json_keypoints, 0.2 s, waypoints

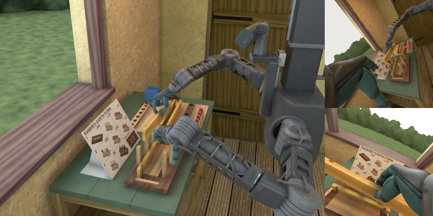R 579 -184 293, 5 22 -97, 98 -20 1, 10, tips 15 34 124, 23 59 125, 6 59 125, -10 42 56. L 468 330 433, 13 -23 -97, -48 84 -26, 96, tips 15 12 123, 21 -106 124, 4 -106 125, -13 -107 122. Base. Camera 349 1297 1104, 13 -88 -46, -99 -15 0
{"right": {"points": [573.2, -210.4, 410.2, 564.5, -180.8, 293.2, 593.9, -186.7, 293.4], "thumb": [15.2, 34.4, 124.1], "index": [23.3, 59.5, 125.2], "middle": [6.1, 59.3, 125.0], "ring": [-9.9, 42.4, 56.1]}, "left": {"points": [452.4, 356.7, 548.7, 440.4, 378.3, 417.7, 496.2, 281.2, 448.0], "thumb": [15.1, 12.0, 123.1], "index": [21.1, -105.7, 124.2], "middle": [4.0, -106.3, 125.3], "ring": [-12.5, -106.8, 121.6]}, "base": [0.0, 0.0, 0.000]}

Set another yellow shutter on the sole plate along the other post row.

{"right": {"points": [574.6, -212.0, 411.7, 571.0, -183.4, 294.8, 590.6, -187.4, 295.0], "thumb": [18.4, 61.7, 112.2], "index": [21.0, 45.1, 119.2], "middle": [5.4, 46.2, 118.8], "ring": [-9.9, 42.4, 56.0]}, "left": {"points": [453.8, 355.6, 548.8, 441.8, 376.9, 417.8, 497.5, 279.8, 448.2]}, "base": [-34.6, 4.8, 0.023]}
